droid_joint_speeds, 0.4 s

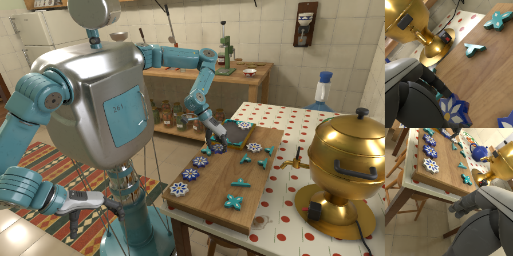R joints -16 43 34 126 82 -91 -45, 307 -369 195, 0 0 -100, 57 82 0, 96, tips 15 -12 123, 21 106 124, 4 106 125. L joints 84 44 -110 122 27 -68 92, 443 147 137, 1 -1 -100, -99 10 -1, 31, tips 15 -14 125, 15 -76 125, 6 -45 63. Torso joints 339. Base. Camera 750 -607 694, -42 77 -48, 89 45 -8

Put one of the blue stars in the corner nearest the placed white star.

[0.00, 0.00, 0.00, 0.00, 0.00, 0.00, 0.00, 0.00, 0.000, 0.000, 0.000, 0.000, 0.000, 0.000, 0.000, 0.000, 0.000, 0.11, 0.89, -0.15, 0.14, -0.02, 0.53, -0.42, 0.83, 0.000, 0.000, 0.000, 0.000, 0.000, 0.000, 0.000, 0.000, 0.000, -0.001, 0.000, 0.000, 0.000]
